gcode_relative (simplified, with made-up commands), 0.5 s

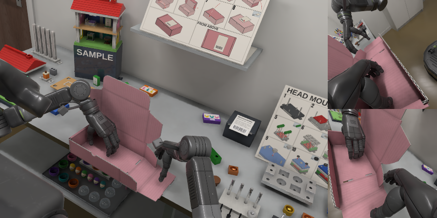R 540 -139 47, -15 21 -97, 80 61 1, 85, tips 15 -3 124, 21 97 125, 4 97 125, -13 98 121, -28 98 106. L 518 94 17, -2 -1 -100, 4 100 -1, 69, tips 15 -4 124, 21 -89 125, 4 -89 125, -12 -90 122, -27 -90 109. Base. Camera -128 -418 793, 75 33 -58, 48 -87 13

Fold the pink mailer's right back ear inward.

T1 G91 G1 X-30.9 Y54.2 Z1.6 A-0.2 B-0.5 C-4.7 S84.6
T2 G91 G1 X0.6 Y-0.4 Z0.3 A0.0 B0.0 C0.0 S70.9
T2 M100 (thumb) 0.3 -0.1 1.1
T2 M100 (middle) -0.8 -1.2 0.5
